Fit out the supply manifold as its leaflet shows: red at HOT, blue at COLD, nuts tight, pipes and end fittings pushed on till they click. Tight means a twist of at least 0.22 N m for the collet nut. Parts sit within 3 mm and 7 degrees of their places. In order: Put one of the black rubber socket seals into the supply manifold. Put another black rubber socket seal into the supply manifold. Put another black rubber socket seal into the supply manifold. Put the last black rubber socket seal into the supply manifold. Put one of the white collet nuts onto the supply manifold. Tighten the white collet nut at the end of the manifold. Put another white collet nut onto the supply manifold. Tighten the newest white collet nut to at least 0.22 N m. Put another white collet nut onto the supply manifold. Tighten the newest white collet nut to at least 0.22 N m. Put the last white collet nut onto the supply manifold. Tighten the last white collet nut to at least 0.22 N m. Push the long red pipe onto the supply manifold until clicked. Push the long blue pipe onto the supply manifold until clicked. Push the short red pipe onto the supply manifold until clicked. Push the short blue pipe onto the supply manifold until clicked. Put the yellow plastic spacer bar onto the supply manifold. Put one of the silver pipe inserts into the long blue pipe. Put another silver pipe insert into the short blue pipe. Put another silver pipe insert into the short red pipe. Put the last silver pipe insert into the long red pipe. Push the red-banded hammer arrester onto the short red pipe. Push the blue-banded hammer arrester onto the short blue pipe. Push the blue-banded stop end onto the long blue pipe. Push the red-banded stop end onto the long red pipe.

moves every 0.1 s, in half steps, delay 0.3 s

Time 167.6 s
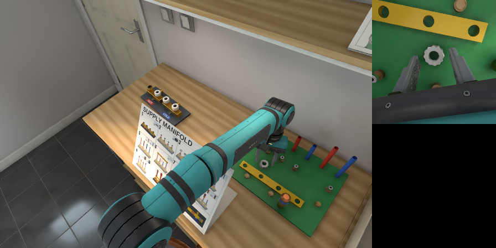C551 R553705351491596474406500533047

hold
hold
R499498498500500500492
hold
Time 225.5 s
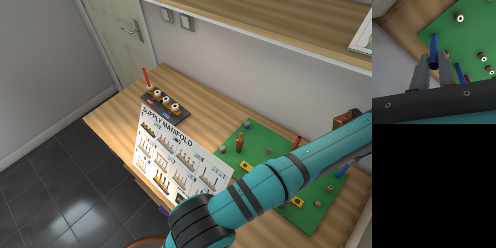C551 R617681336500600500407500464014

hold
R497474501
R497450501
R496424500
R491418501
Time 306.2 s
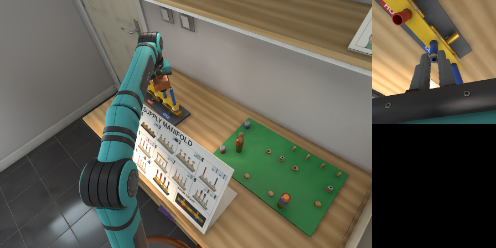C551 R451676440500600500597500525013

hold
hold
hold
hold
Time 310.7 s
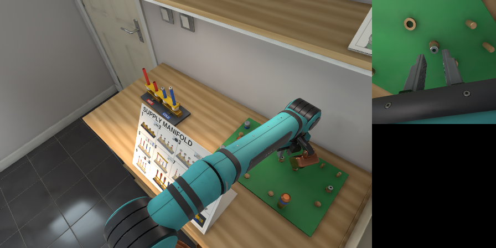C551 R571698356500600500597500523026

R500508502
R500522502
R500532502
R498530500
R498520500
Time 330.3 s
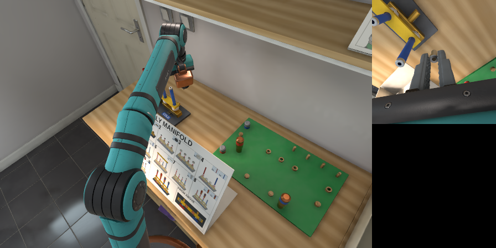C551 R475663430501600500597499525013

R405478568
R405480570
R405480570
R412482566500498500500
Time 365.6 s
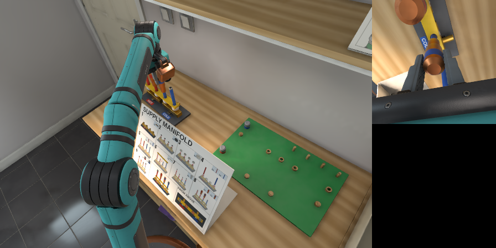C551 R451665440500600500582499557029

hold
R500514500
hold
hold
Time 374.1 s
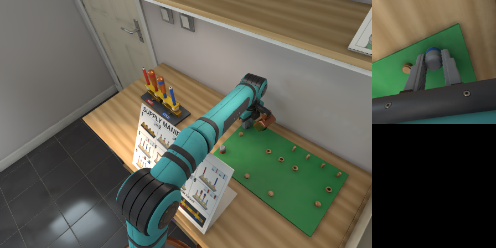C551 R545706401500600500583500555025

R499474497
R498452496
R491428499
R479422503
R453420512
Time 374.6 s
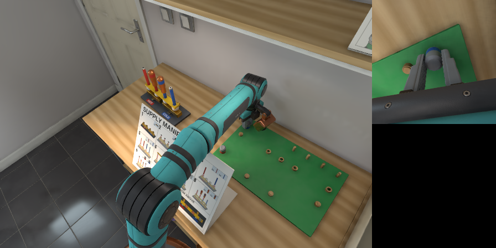C551 R545706401500600500583500555025

R426422521
R406426526500498500500
R396432530
R393436530
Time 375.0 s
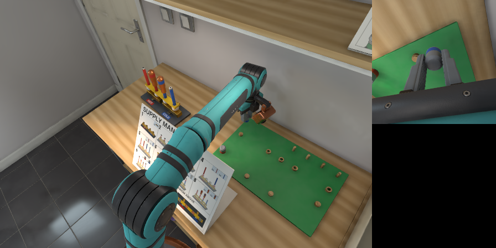C551 R542693401501600500583499555025

R389440531501498503500
R389442531
R388442530
R389442531502498501500
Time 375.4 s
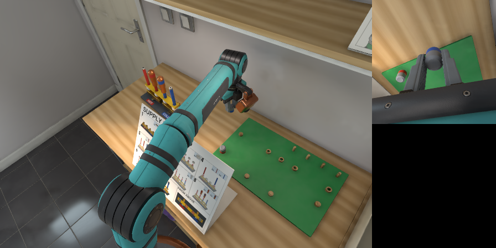C551 R522680408501600500583499556025

R388444529
R389444530
R388444532499498502500
R388444532
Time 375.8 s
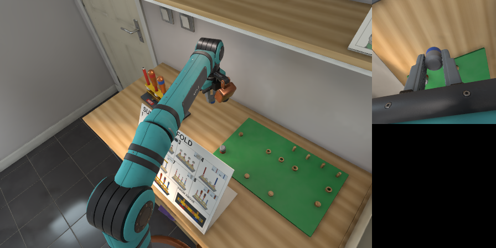C551 R505671413501600500582499557025

R389446533
R394452528
R405458526
R426472518
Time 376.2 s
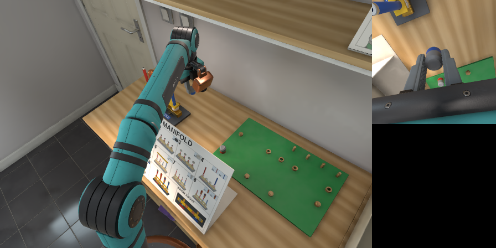C551 R485662419501600500582500558025

R450484511
R475496504
hold
hold
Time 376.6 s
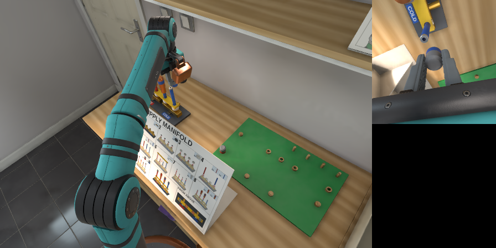C551 R468654424501600500582500558025

hold
R496508502
R494518505
R494524505
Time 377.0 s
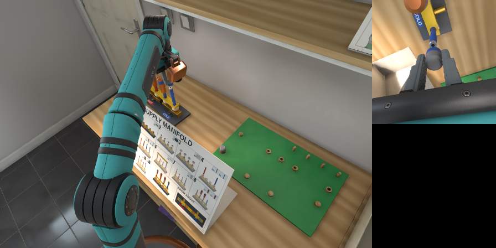C551 R464654425500600500582500558025

R496520502
R500510497
hold
hold
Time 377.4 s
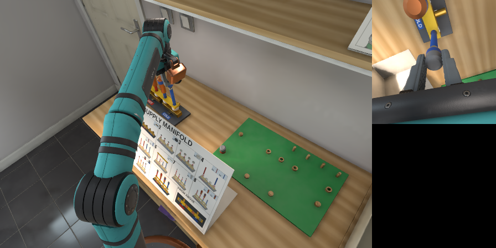C551 R463658426500600499582500558025

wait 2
R500504497
R498514499
R498522499
R500524497
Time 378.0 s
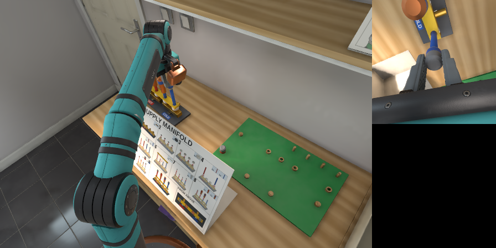C551 R464659426500600500582500558025

R500524497
R501524496
R500524497
R501520498
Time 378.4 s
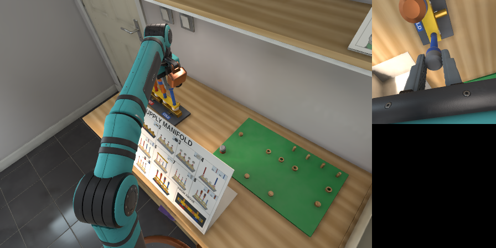C551 R463662426500600500582500558025

R500518500
R500520500500500500500
hold
hold
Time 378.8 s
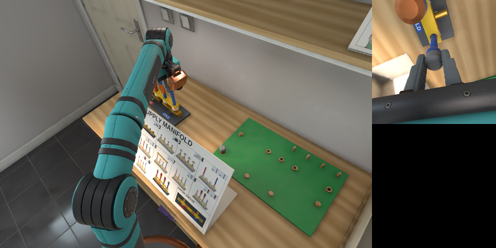C551 R463665426500600500582500558025

hold
R500504497
R500494497
hold
R500492497
hold
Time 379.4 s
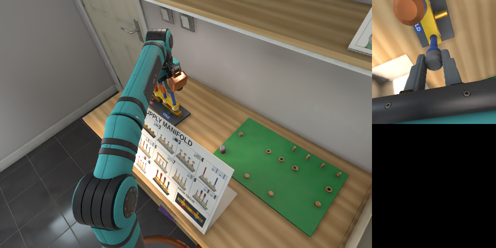C551 R463666426500600500582500558025

hold
hold
hold
R500504497
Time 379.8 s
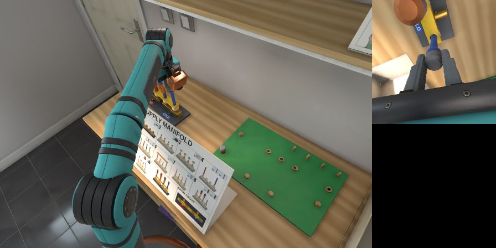C551 R463666426500600500582500558025

R500510497
R500512497
R501514498
R500516500
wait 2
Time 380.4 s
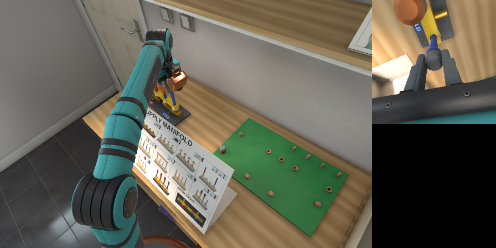C551 R463666426500600501582499558025

R501508498500500500513
R501504498
hold
hold
hold
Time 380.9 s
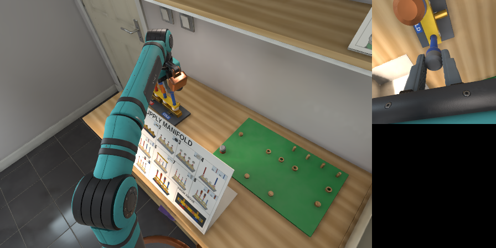C551 R463666426500600500582500558028

hold
hold
hold
hold
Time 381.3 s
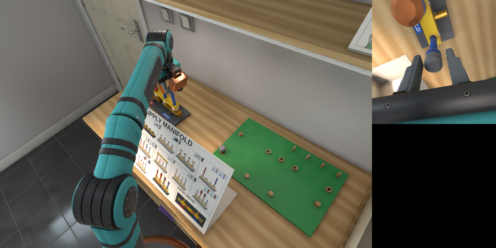C551 R464667426500600500582500558038

R500472497
R500446497
R499428494500498500500
R503434492500496500500
R519462477500488500500
R537492460502480501500
R557518438505458504500
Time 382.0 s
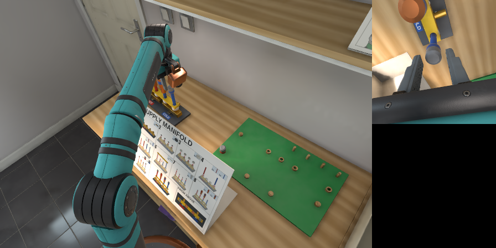C551 R464660426500600500581500558038

R567532423508440509500
R573540418510426512500
R573544417510420518500
R572544418510418518500
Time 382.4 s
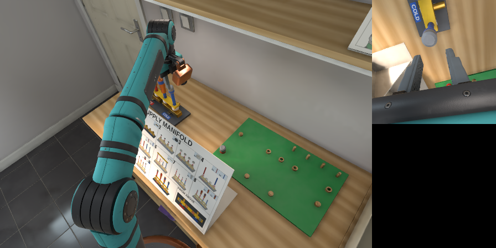C551 R470658419499600502570500571038

R572544417507418517500
R571544414504418518500
R571544414500418518500
R572544412498418516500
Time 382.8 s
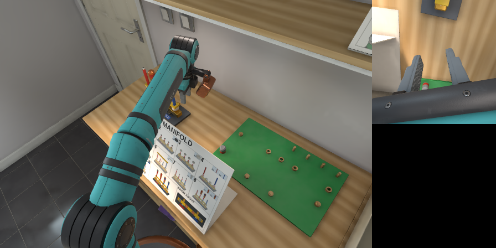C551 R482665407488599504534500594038

R572546412498420514500
R577550411497422508500
R580558410497430503500
R576564417498450499500
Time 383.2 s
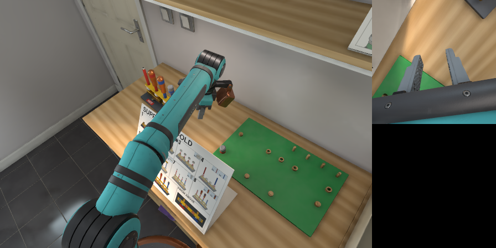C551 R495674392476597497485500599038

R566568427499472497500
R546560449501488498500
R525546471
R511526488
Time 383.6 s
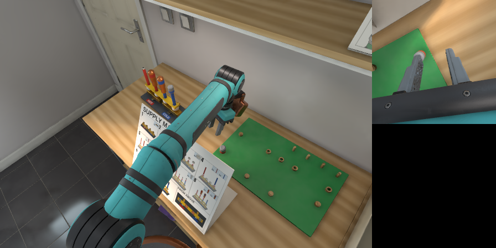C551 R508684377476596485445499583038

hold
hold
hold
hold
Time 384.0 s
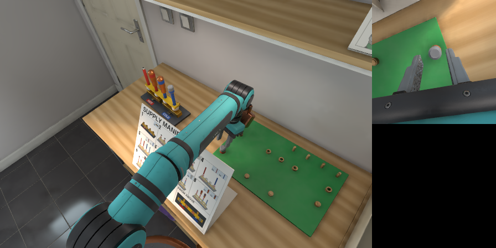C551 R515693370477596484441499580038

hold
hold
R497496500
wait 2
R500498497
hold
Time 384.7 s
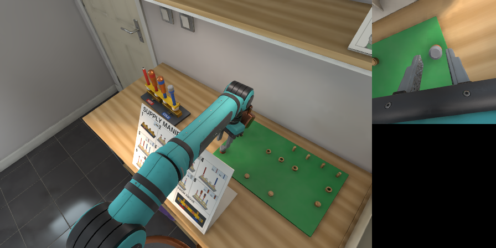C551 R515693370478596484441499580038

hold
R501518498
R501538498
R501554498
R500552497
R500536497
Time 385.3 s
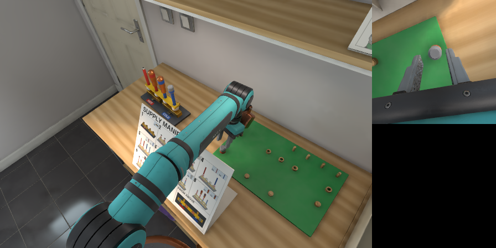C551 R515695370478596484441499580038

R500520497
R498506499
hold
hold
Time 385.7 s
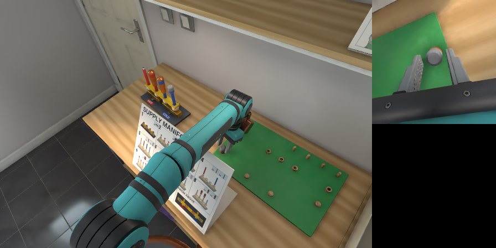C551 R515704370478596484441500580038

R500498497500500500493
hold
hold
hold
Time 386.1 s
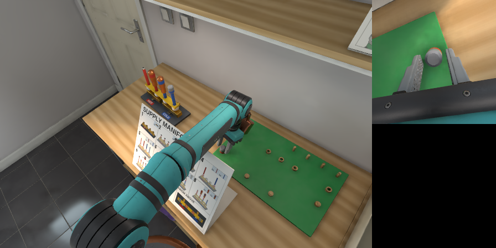C551 R515704370478596484441499580038

R500498497500500500486
hold
hold
hold
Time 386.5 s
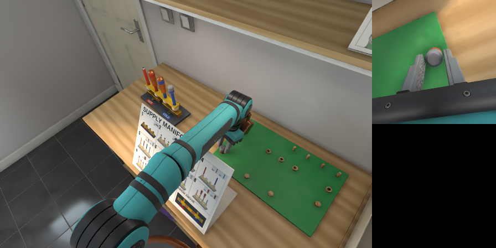C551 R515704370478596484441500580025

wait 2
R498472499
R497448500
R490424503
R480418510500502500500
R455418524500506500500
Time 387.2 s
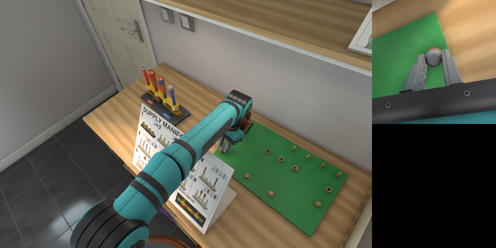C551 R515703370477596484441500580025

R427422538500512500500
R405432550500522500500
R393442557500528500500
R389452562499534502500
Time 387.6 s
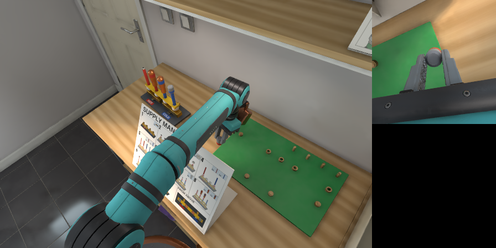C551 R510689373478596484442500582025

R384458565501538503500
R383460566501540503500
R382462564502542501500
R383462564502542501500
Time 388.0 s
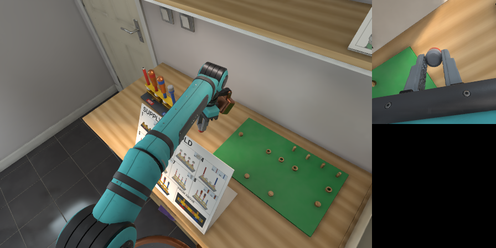C551 R489678385475596488460501592025

R383462564502542501500
R385462566502540502500
R384462567502540502500
R385462567502542502500
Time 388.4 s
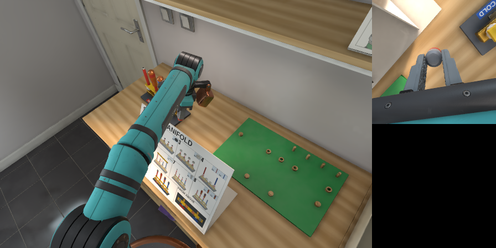C551 R468671397474596495484500599025

R387460570502542502500
R392460575500542502500
R401462584500540502500
R414464595500540502500
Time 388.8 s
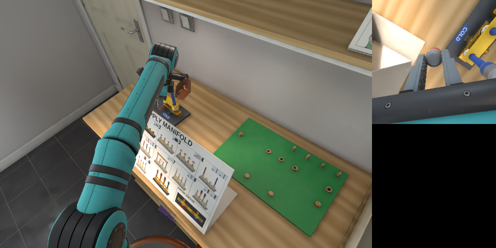C551 R448665409473596502509500600025

R430466601502538502500
R450466608502534501500
R468470613503528501500
R488474619501520502500
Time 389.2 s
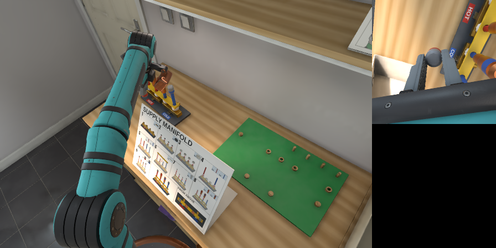C551 R432659425474596509533500594025

R502478624501514502500
R512482623
R514488614
R512498586
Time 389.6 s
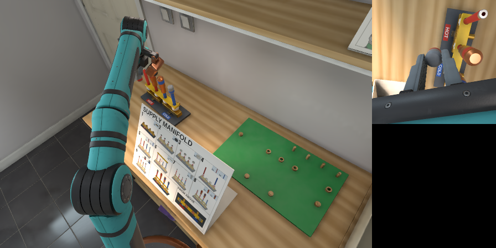C551 R428654443476596512545500589025

R509506554
R504506525502500499500
hold
hold
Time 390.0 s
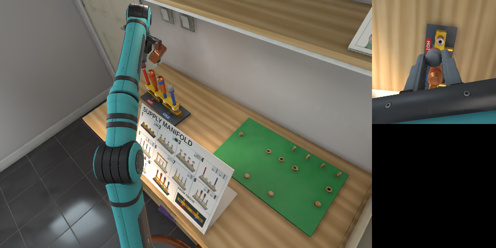C551 R430653463475596513547501588025

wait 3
R500496496
R502496495
hold
hold
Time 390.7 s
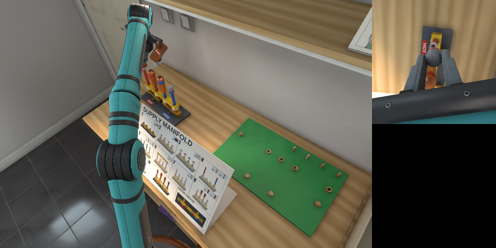C551 R430654465476596513547500588025

hold
R487506505
R476516511
R476516511
hold
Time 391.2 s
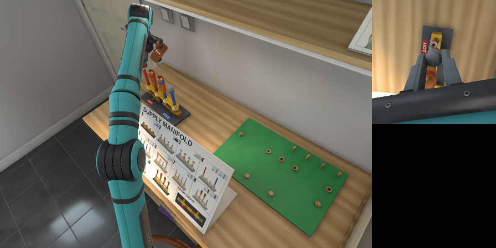C551 R431654465476596513547500588025

hold
hold
hold
R499504498
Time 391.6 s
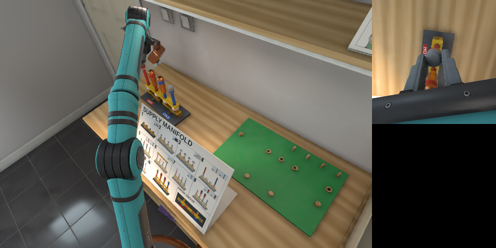C551 R427657467476596513547500588025

R499512498
R499520498
R498524496
R500526496
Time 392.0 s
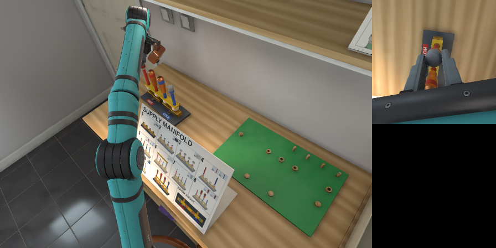C551 R427657466476596513547500588025

R500524496
R499522498
R498520501
R498518501
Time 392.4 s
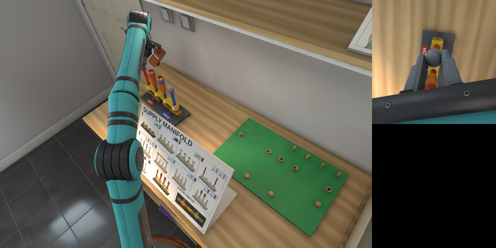C551 R427661466476596513547500588025

R498520501
hold
hold
hold
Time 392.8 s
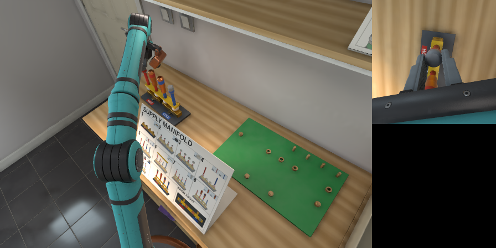C551 R427663466476596514547499588025

R499502498
R499494498
hold
R499492498
hold
